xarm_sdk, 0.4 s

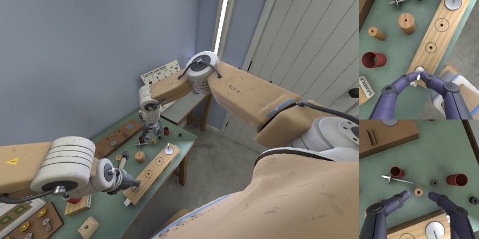R 515 -184 83, 29 -2 -96, -8 -100 0, 34, tips 0 -26 146, 0 25 147. L 336 0 114, 23 -17 -96, -69 -72 -4, 1, tips 0 9 146, 0 -9 147. Base. Camera 85 -51 613, 58 -44 -69, -60 -80 0
right.set_servo_cartesian([514.8, -184.1, 83.2, 180.0, -16.7, -4.4])
right.set_gripper_position(232)
right.move_thumb(0.0, -25.9, 145.7)
right.move_index(0.0, 25.2, 146.6)
left.set_servo_cartesian([335.5, 0.3, 114.4, -177.6, -16.3, -44.5])
left.set_gripper_position(5)
left.move_thumb(0.0, 8.7, 146.2)
left.move_index(0.0, -8.7, 147.2)
base.move(0.0, 0.0, 0.0)

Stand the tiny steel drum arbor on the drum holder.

right.set_servo_cartesian([514.3, -184.5, 44.8, 180.0, -17.1, -4.4])
right.set_gripper_position(233)
right.move_thumb(0.0, -26.1, 145.7)
right.move_index(0.0, 25.1, 146.6)
left.set_servo_cartesian([335.8, 0.4, 102.1, -177.1, -16.4, -48.7])
left.set_gripper_position(0)
left.move_thumb(0.0, -0.7, 142.3)
left.move_index(0.0, 5.5, 140.2)
base.move(-0.1, 0.1, 0.0)
